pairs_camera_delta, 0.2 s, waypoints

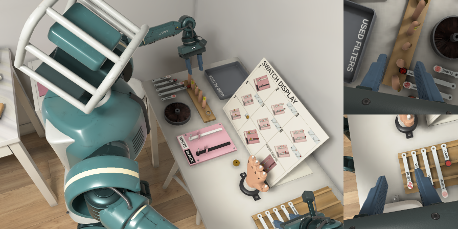R 337 315 977, -19 14 97, 93 -27 23, 44. L 106 -200 1469, 21 86 46, -89 36 -27, 44. Base. Camera 1930, 0 -63 -78

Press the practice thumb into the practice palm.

R: position x=+0 y=+0 z=+0 rotation rx=+0.1 ry=-0.1 rz=+0.1 | L: position x=-6 y=+11 z=+10 rotation rx=+2.3 ry=-7.1 rz=-6.7 | base forward=-1 left=+0 turn_left=+0.0
